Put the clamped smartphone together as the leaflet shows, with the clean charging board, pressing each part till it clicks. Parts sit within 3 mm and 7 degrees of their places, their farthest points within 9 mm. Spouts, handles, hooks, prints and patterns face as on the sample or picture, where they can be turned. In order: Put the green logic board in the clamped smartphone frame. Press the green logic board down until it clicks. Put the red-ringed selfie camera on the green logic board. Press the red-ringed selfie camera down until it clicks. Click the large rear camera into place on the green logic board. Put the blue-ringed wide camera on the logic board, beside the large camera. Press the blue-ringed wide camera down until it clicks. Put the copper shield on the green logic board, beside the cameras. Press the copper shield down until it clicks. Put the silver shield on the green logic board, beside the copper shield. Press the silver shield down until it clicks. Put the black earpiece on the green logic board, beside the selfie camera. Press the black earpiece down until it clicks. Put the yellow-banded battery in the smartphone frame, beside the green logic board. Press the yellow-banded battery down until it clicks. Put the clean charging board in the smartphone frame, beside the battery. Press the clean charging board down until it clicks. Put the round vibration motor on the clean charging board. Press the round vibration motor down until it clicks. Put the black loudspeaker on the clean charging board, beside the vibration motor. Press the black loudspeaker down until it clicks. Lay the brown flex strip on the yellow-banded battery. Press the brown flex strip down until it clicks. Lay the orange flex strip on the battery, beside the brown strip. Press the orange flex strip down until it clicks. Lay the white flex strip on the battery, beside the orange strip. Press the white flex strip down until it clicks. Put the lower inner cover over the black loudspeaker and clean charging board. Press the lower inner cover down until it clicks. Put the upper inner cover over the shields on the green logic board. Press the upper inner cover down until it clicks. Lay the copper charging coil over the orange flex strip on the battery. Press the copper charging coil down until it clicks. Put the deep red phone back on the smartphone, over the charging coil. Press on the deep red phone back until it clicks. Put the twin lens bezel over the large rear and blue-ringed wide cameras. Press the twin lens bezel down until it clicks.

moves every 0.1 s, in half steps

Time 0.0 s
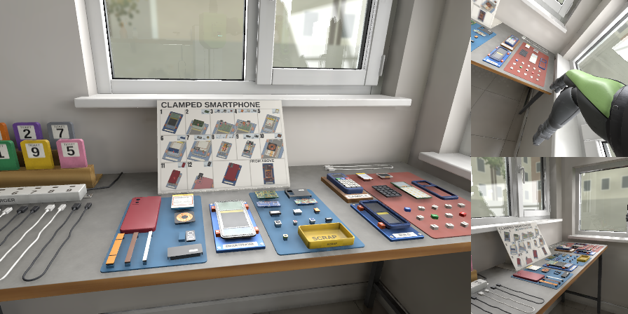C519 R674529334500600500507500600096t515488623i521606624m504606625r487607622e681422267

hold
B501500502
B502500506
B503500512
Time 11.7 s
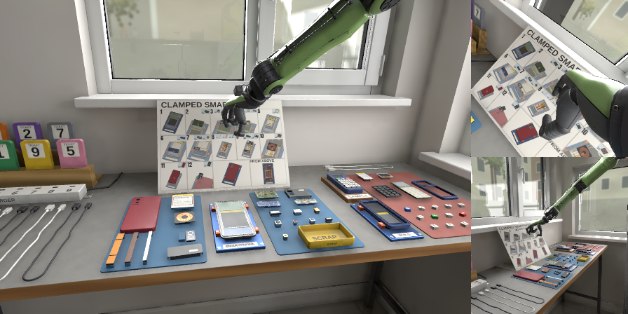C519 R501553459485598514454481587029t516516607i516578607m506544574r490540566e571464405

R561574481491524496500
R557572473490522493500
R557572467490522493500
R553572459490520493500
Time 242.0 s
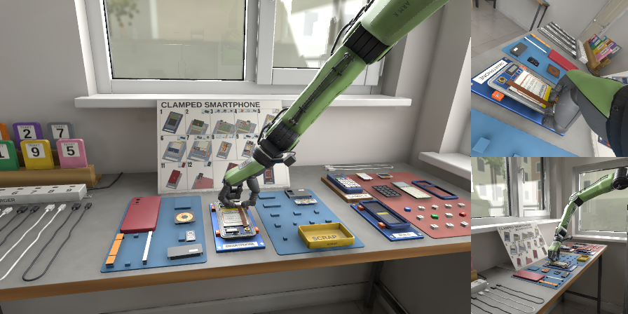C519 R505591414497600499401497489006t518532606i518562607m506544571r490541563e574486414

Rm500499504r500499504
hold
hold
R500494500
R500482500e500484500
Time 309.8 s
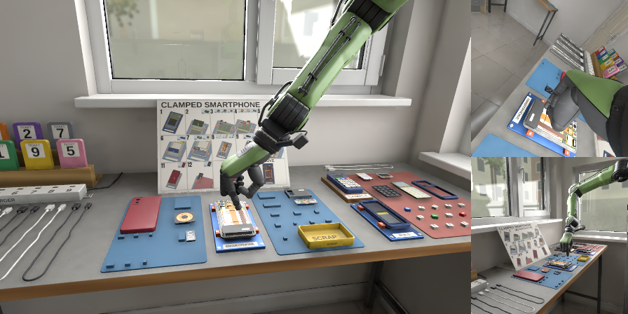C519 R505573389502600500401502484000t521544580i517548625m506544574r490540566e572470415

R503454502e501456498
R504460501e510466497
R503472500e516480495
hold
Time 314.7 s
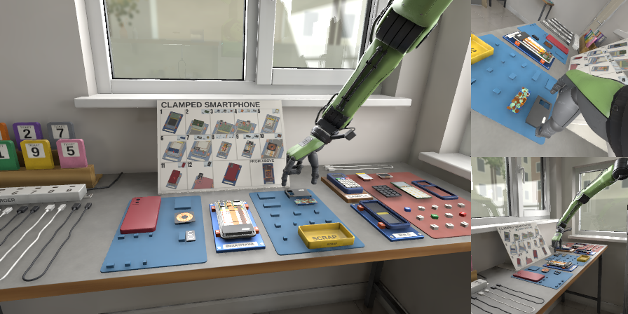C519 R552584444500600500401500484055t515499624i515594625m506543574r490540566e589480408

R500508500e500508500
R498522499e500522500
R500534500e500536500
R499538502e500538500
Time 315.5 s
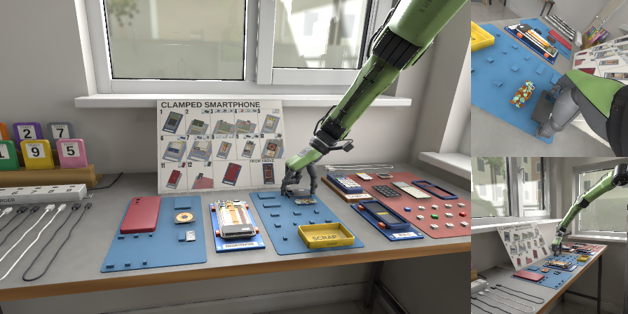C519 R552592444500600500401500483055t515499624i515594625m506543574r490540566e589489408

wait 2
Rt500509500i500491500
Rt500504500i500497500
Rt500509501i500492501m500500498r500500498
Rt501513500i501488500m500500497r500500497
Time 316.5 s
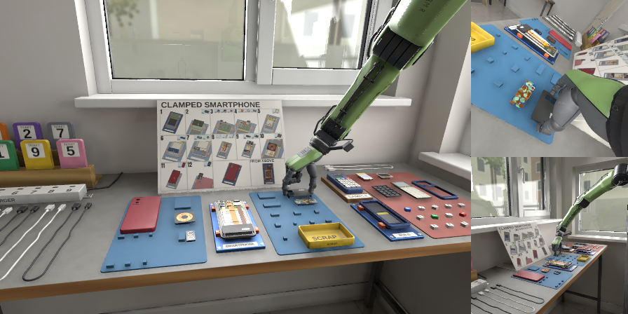C519 R552592444500600500401500483045t515506624i515587625m506543570r490540562e588489408

Rm500500497r500500497
R500498500
R500486500t500513500m500500497r500501497e500484500
R498468499e500468500
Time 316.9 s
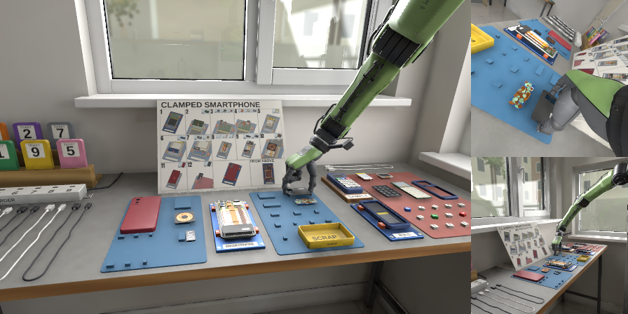C519 R552591444500600500401500483044t515506625i515587625m506544566r490541558e588487408

R500460497m500500497e501460498
R501468496m500501498r500501499e501468498
R501484498e501484498
hold
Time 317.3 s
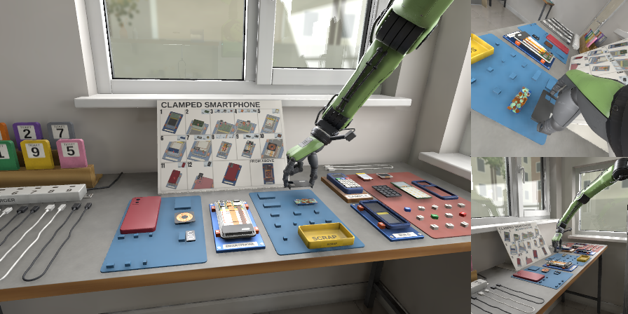C519 R552584444500600500401500484045t515506625i515588625m506544563r490542556e589481408

hold
hold
hold
R480502490
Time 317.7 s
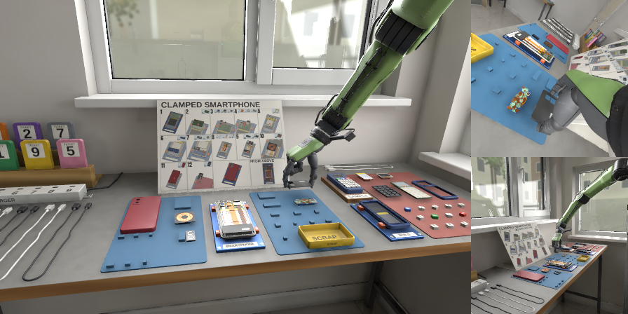C519 R552585444500600500401500484045t515506625i515588625m506544563r490542556e589481408

R457504478
R434504468
R420500461
R413494456
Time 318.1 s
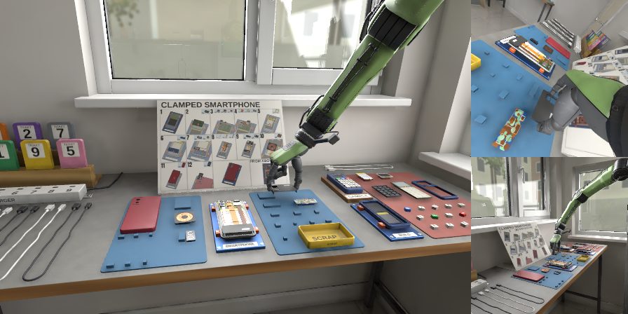C519 R539585438500600500401500484045t515506625i515588625m506544563r490542556e585479410

R413488456500502500500
R415480457t501512500m500501499r499501499
R417474458
R418470459
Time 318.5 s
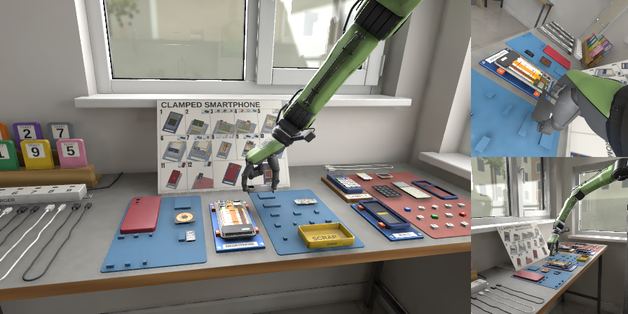C519 R518581427500600500401500484045t515506625i515587625m506545563r489543555e578474413

R420466461
R426464462
R435466467
R452472474
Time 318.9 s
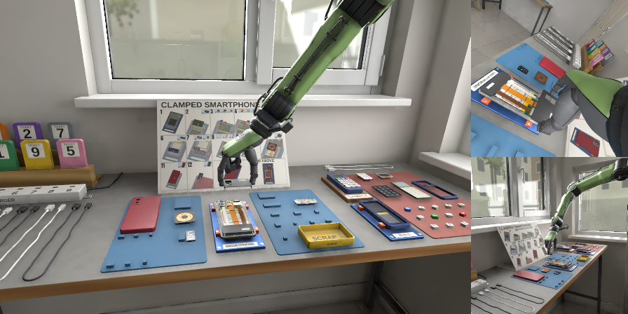C519 R503573420500600500401500484045t515506625i515587625m506545562r489543555e569467416

R466480482
R483488490
hold
R500500500
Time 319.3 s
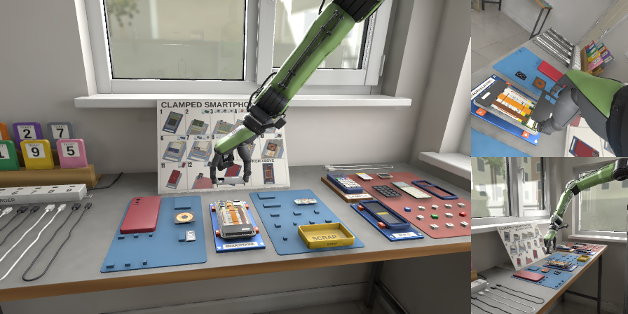C519 R500571418500600500401500484045t515506625i515587625m506545562r489543555e566465416

hold
hold
R500510500e500510500
R500526500e500526500
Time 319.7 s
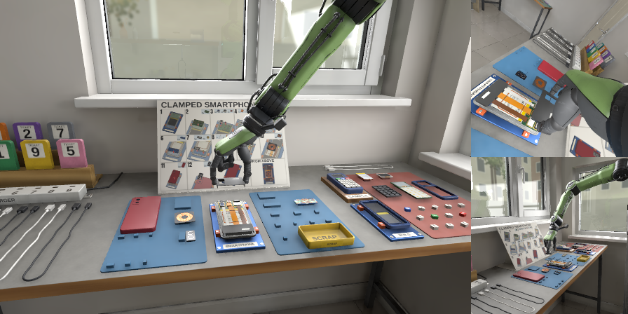C519 R500572418500600500401500484045t515506625i515587625m506545562r489543555e566466416

R500542500e503542500
R500552500t502512500e508552499
R497554500e510556497
R497550500e506550499
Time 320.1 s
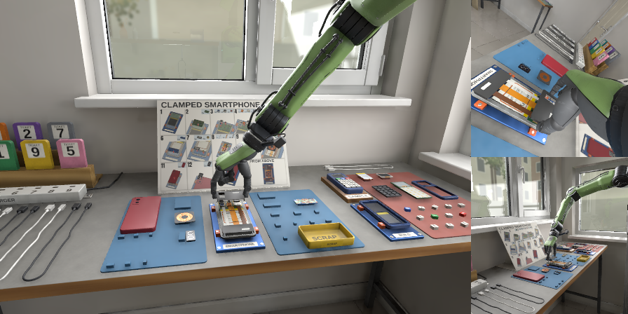C519 R500583418499600500401499485045t516506625i515587625m506545562r489543555e567476416

R497540500e494538501
R498524499500500497500e492520501
hold
hold
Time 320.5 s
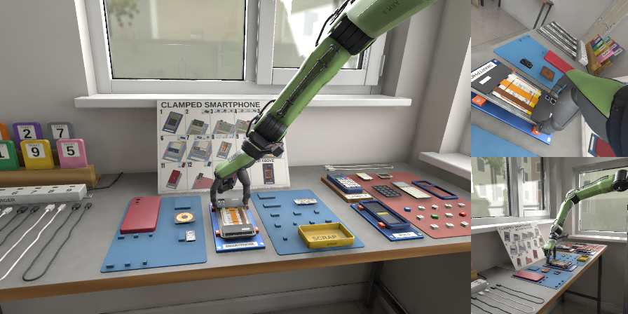C519 R500588418500600500401500485045t516506625i515587625m506545562r489543555e566481416

R501500498
hold
Rt500512500i500489500
Rt500506500i500495500
Rt500499500i501500500
Rt500498500i500502500
Rt500497500i500503500
Rt500497500i500504500
Rt500497500
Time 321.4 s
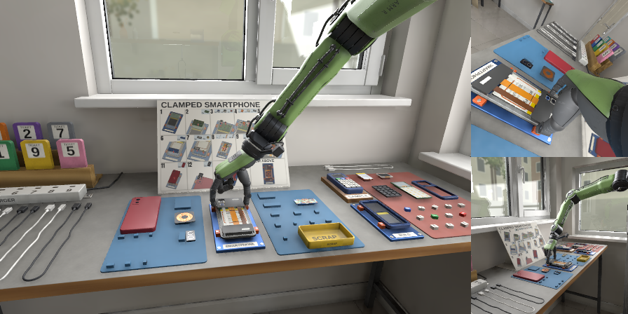C519 R500588418500600500401500485051t516502625i515591625m506545562r489543555e566481416

Ri500503500m500499505r500498504
Rm500498507r501497506
Rm500498507r501498508
Rm500500506
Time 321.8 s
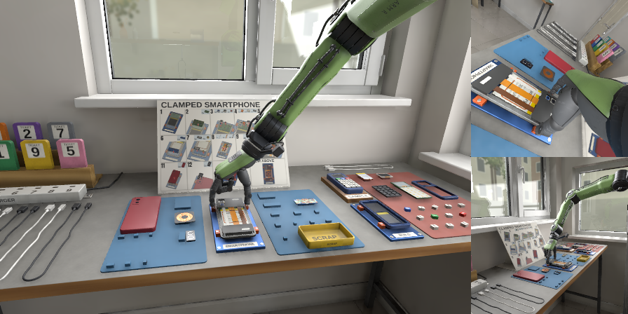C519 R500588418500600500401500485053t516501625i515594625m506543570r490540563e566481416

Rt499499500m500500505r500500504
hold
Rr500500502
R500494500
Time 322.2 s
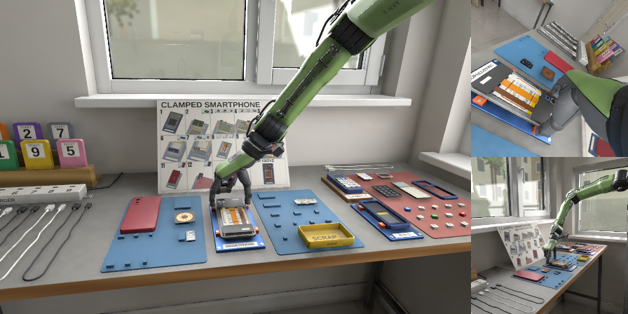C519 R500588418500600500401500485054t515500625i515594625m506543574r490540566e566481416

R500480500e500482500
R500466500e500468500
R501462498e500462500
R501468498e503470500
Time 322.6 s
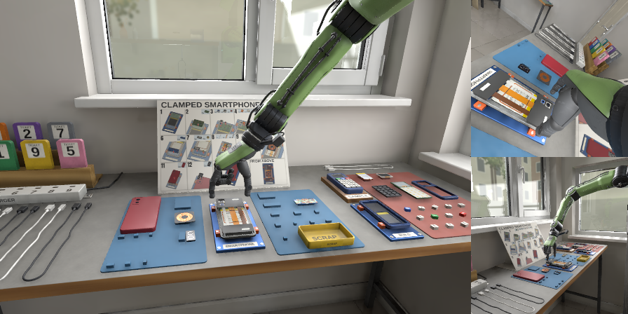C519 R500581418500600500401500485054t515500625i515594625m506543574r490540566e566475416

R501484498e503484500
hold
hold
hold
hold
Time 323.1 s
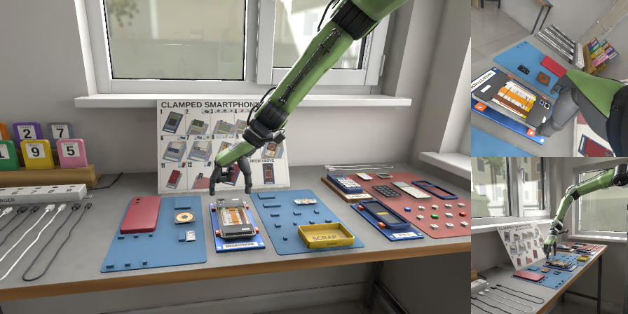C519 R500580418500600500401500485054t515500625i515594625m506543574r490540566e566473416

hold
Rt514508501i501508498m500500505
Rt543532496i503521494m499508528r500499514
Rt556558479i508537482m497548550r497519544
Rt539575461i509537477m498593533r494568549
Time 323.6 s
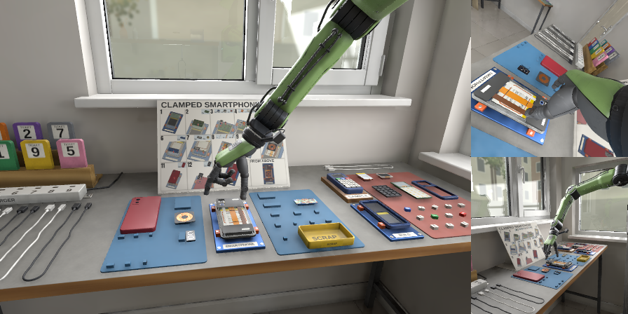C519 R500580418500600500401500485041t558529620i519616618m505554608r490540586e566473416

Rt498574454i508524482m500593500r493597518
Rt482549468m501556480r496577490
Rt489519485i502505494r499529488
Rt498500501i498496504m500498501r500507494
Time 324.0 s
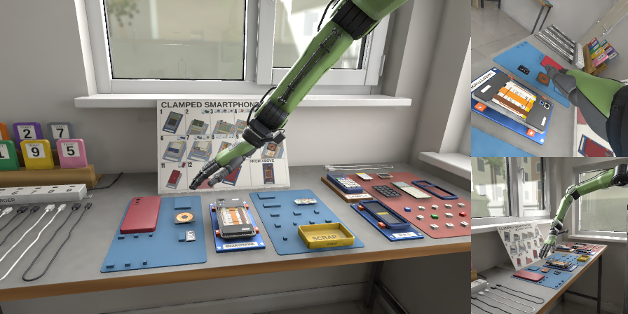C519 R500580418500600500401500485027t560602574i526641600m504647608r483636606e566473416

Rt499486511i491467524m499465517r501484509
Rt489473514i490432529m500416505r503440511
Rt476463508i494421517m502410469r506410481
Rt466457495i500442502m502440450r506429450
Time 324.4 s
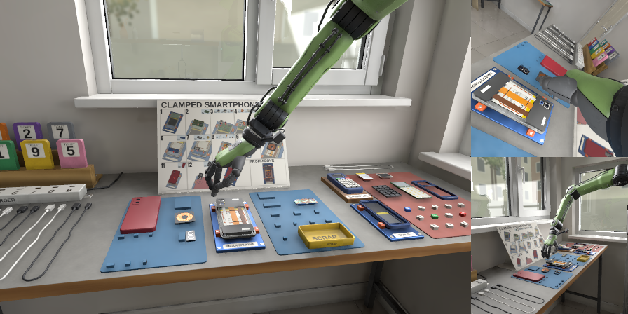C519 R500580418500600500401500485000t548576589i516574629m504563612r487571615e566473416

Rt475472493i501475496r504469456
Rt486485494i500496499
Ri500498499m500500496r500499494
R500500500t498498499i500498500r500500495
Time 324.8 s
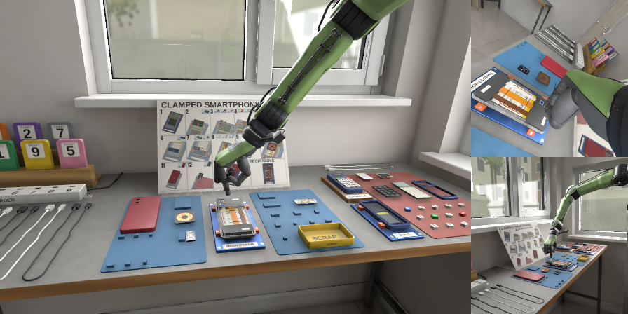C519 R500580418500600500401500485000t523547582i517551625m506543575r490540570e566473416

R505502506t498498499
R510506510t498498499i500498500
R510504507
hold
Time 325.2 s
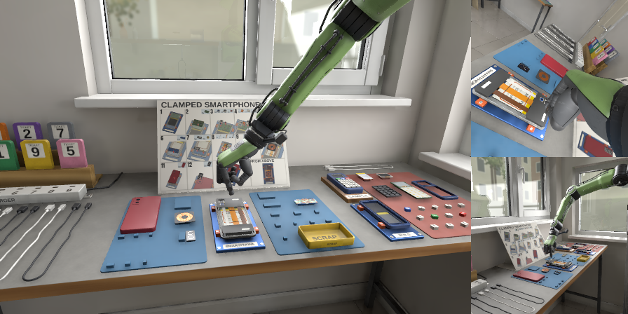C519 R501581419500600500401500485000t521545581i517548624m506544575r490540566e567474416

R500500500
hold
Ri500499500
R500508500e500510500
R500522500i500499500e500524500
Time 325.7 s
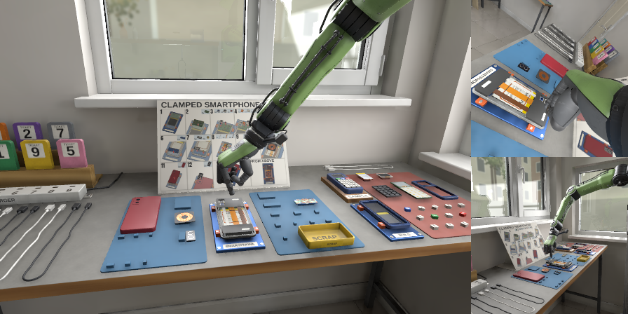C519 R502581419500600500401500485000t521545581i517548625m506544575r490540566e567475416

R500534500e500534500
R498532499e500532500
R498518499e500518500
hold
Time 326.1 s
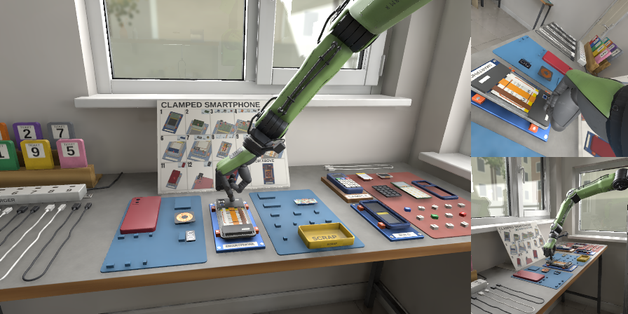C519 R501586419500600500401500485000t521544580i518543623m506544575r490540566e566480416

hold
Ri499505502
R508502499i499506502e508498499
R508490499i499507502e508486499
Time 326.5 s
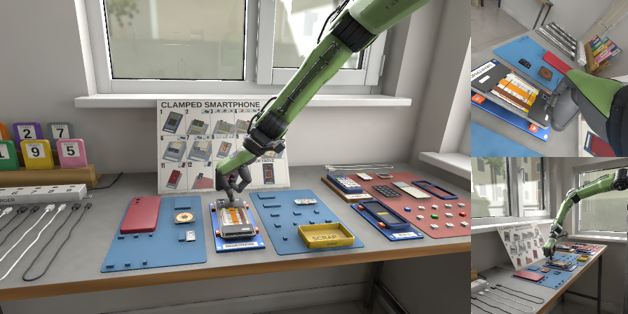C519 R501586420500600500401500485000t521544580i518545623m506544575r490540566e566480416

R506478499i499507502e506476499
R501472498i500502501e503472500
R501480498i500497499e500482500
Ri500497499
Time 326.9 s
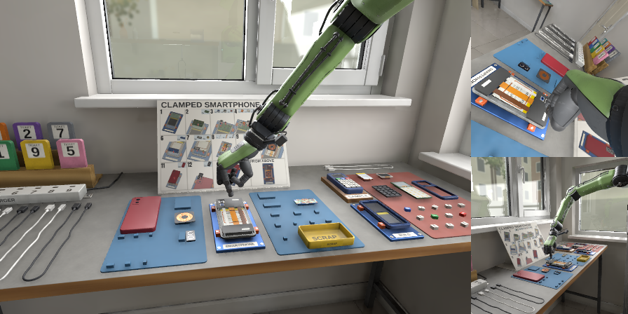C519 R502581419500600500401500485000t521545580i517549625m506544575r490540566e567475416

hold
hold
hold
hold
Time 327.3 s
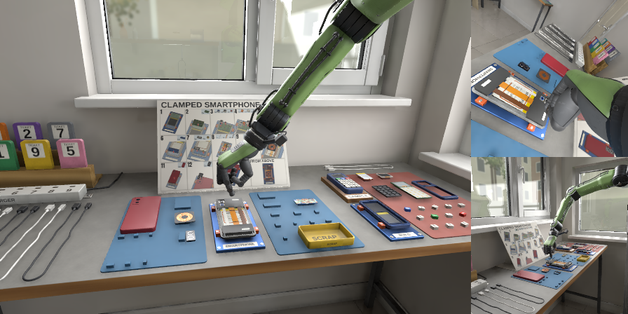C519 R501582420500600500401500485000t521545580i517548624m506544575r490540566e567475416

Rt500500505i499506502
Rt498494525i497523505
Rt496473541i498542503
Rt494449535i499547497
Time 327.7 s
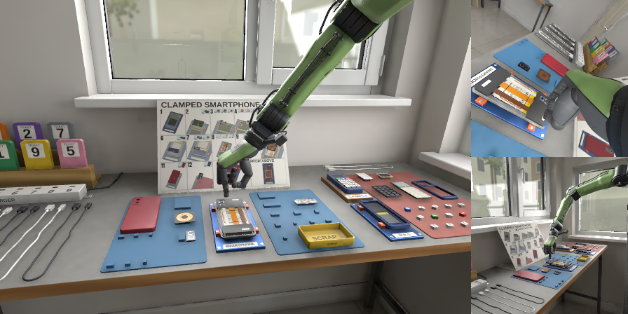C519 R501582420500600500401500485004t519538607i515570629m506544575r490540566e567475416

Rt496453517i500535495
Rt498469501
hold
hold
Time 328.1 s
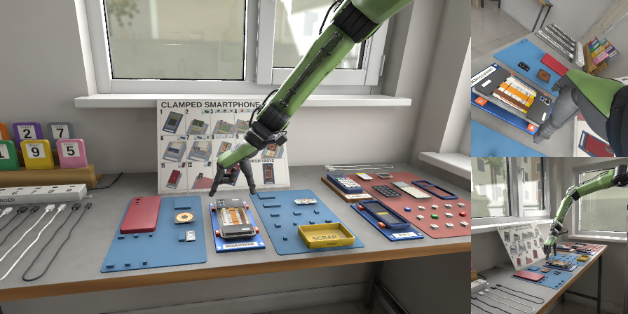C519 R501582420500600500401500485070t515489623i515604624m506544575r490540566e567475416

hold
R497498498t500503501i500499501
R483488490t500511501i500491501
R463476483500498500500i500488501
R443462476500496500500t500511499i500487495
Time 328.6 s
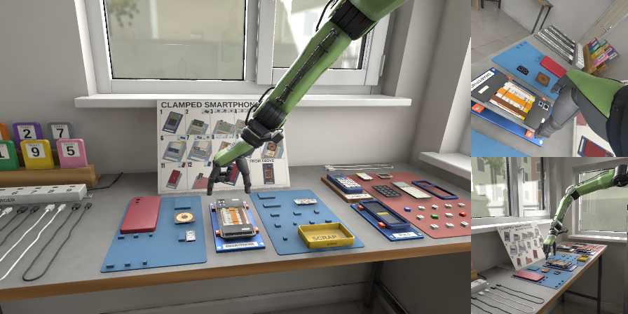C519 R499580418500600500401500485060t515496625i515597625m506544575r490540566e564473417

R431452469500494500500t500509495i500488490
R427446468500494500500t500511489i500494492
R428446466500494500500t500505493i500496493
R434448468500494500500t500503494i500497493
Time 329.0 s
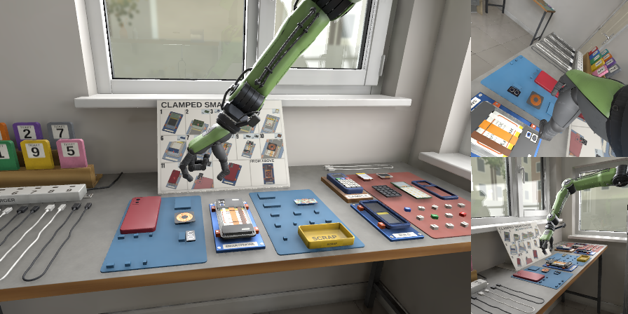C519 R484569412500600500402500481039t515510617i515583616m506544575r490540566e550463416

R442454474t500503497i500499500
R455464479499498502500t500506497i500497501m500500498r500500498
R469474485499498502500t500502498i500499500m500500499r499500500
R483484493t500501501i501496497m500500499r500500499
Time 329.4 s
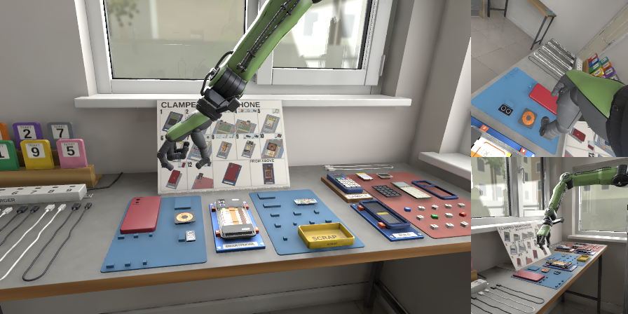C519 R472560406500600500402500478032t515514612i515579614m506544573r490540565e542456414

R494494498t500503501i501496497m500500497r500500497
Ri501496498
Rt500498498i500503500m500500502r500500502
Rt500499498i500501499m500500502r500500502
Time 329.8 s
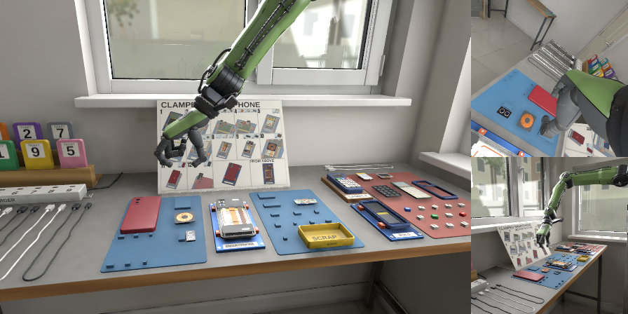C519 R471559406500600500403500478028t515517613i516575611m506544571r490540563e541455414

R501508498t500497497i499504500m500500503r500500503e500508500
R501522498e500522500
R500538500t500499498e500536500
R499550502e500544500
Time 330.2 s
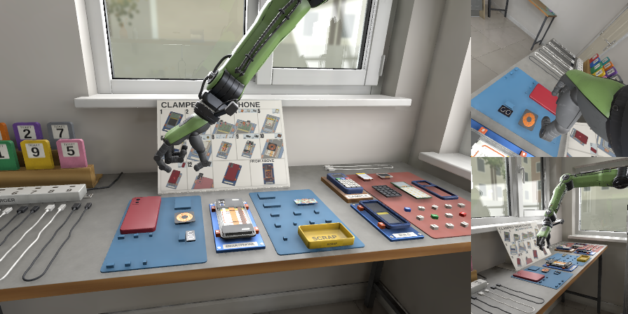C519 R472564406500600500403500478033t515514610i515580611m506544574r490540566e541460414

R497558500e500546500
R498556499e500546500
R496552499e500544500
R494548501e500544500
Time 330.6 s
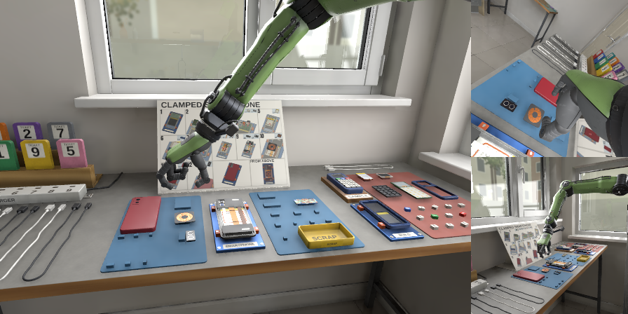C519 R472575406500600500402500478033t515514609i515580611m506544574r490540566e541470414

R493552500e500544500
R496552499e500544500
R496546499e498542499
R494534501e496538499
